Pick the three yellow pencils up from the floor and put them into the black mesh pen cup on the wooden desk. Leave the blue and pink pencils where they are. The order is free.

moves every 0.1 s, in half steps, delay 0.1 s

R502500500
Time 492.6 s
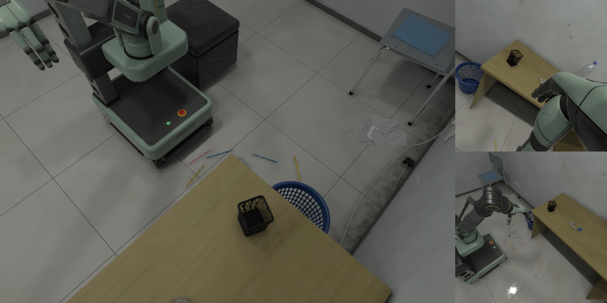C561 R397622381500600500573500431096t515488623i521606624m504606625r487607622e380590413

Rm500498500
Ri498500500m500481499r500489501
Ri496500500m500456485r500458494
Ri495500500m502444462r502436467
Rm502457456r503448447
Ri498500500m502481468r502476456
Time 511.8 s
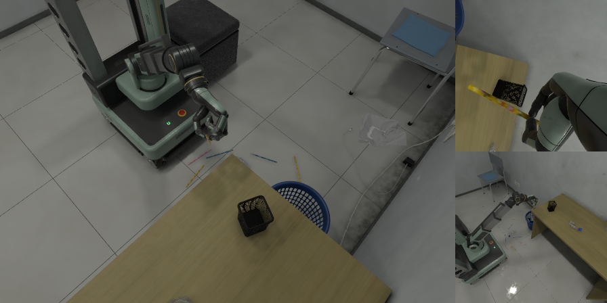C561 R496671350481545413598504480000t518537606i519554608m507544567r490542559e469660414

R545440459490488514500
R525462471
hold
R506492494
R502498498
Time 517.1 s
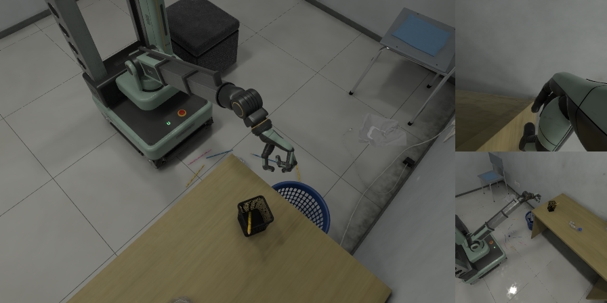C561 R548706344496560420600495491010t518529607i518565608m507544574r490540566e507684400

R564604585518494500500
R562606583518494502500
R560608581518494502500
R560608581516494502500
R558610579516494500500
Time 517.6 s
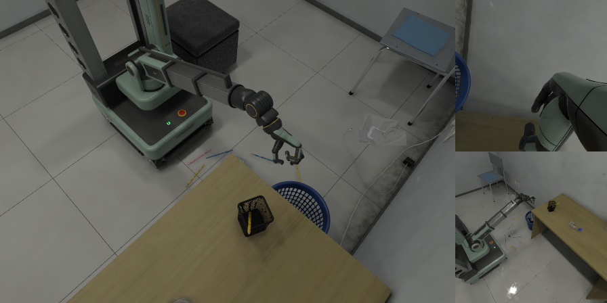C561 R562729362498569428600497495010t518529607i518565608m507544574r490540566e518701413

R560610579516494500500
R558612577518494500500
R558612577516494502500
R556614575516494502500
R556616575516494502500
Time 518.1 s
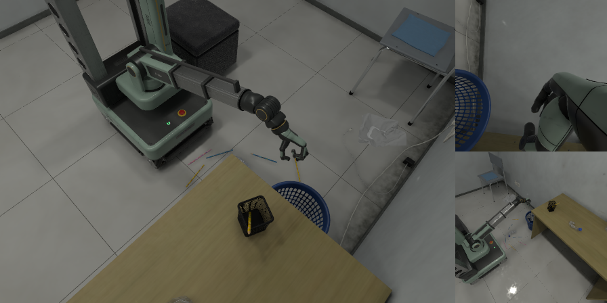C561 R573751378501576436600498498010t518529607i518565608m507544574r490540566e527718423

R556616575516494500500
R554616575518494500500
R554616575518494500500
R554616573518494502500
R554616573516494502500
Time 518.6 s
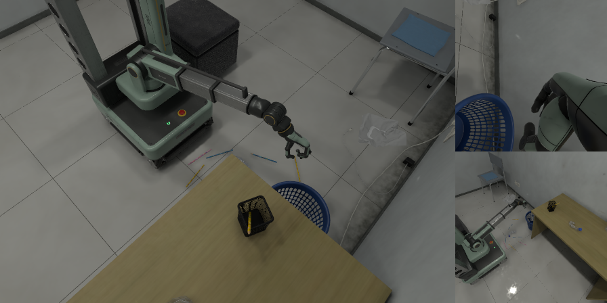C561 R584775393503583445600498502010t518529607i518565608m507544574r490540566e535735431

R554616571516494502500
R554618573516494502500
R554618573516496500500
R552618573516496500500
R552618571516496500500
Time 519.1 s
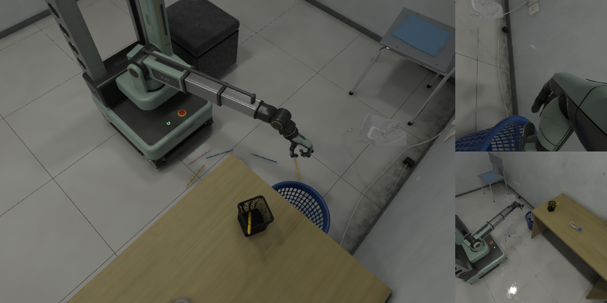C561 R595798407504588454600498505010t518529607i518565608m507544574r490540566e544753438

R549620569516496502500
R549620569516496502500
R549620569514496502500
R549622569514496502500
R547624567514496502500
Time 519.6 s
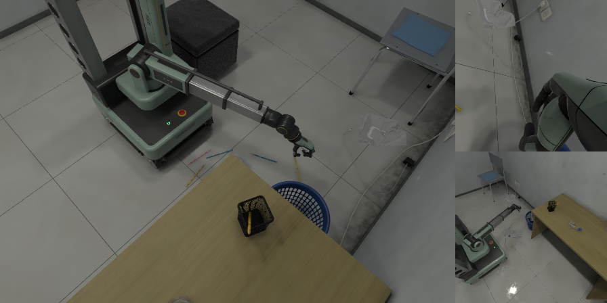C561 R605822421504593462600499507010t518529607i518565608m507544574r490540566e553772445

R545624567516496502500
R543626563516496502500
R543628561516496500500
R541630557514498502500
R537634553514498502500
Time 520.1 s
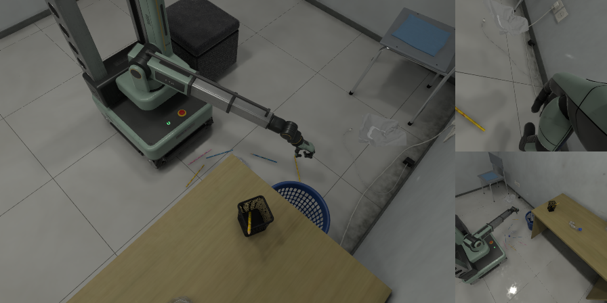C561 R613845433504596471600499510010t518529607i518565608m507544574r490540566e561789450

R533634547514500502500
R527634539514500502500
R521626530512500502500
R514608518510502502500
R508582512508502502500
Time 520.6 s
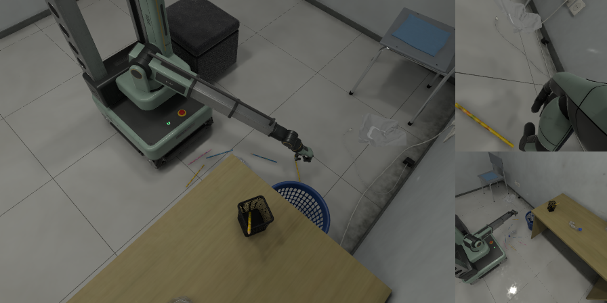C561 R619871441502598480600500510010t518529607i518565608m507544574r490540566e568811454

R504550506
hold
hold
hold
hold
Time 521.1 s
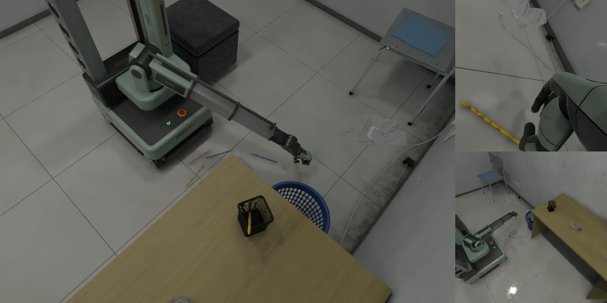C561 R620880442501598482600500509010t518529607i518565608m507544574r490540566e570821453

hold
hold
hold
R500496500
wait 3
R500500498e500502498
R500508498e500510498
R500524500e500528500
R500542500e500544500
